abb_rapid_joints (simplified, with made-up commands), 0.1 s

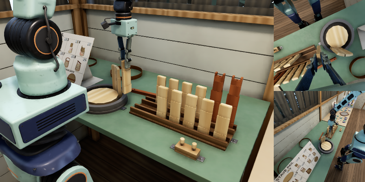R joints -5 15 -3 123 0 42 9, 413 12 227, -1 -1 -100, 13 99 -1, 14. Torso joints 435. Base. Camera -274 -572 545, 71 54 -45, 60 -80 -1
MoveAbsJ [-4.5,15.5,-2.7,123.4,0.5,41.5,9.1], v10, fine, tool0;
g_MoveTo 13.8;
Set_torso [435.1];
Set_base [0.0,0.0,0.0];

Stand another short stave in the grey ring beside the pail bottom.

MoveAbsJ [-4.5,16.9,3.0,122.5,-1.0,40.8,-7.1], v300, fine, tool0;
g_MoveTo 0.9;
Set_base [0.0,0.1,0.0];
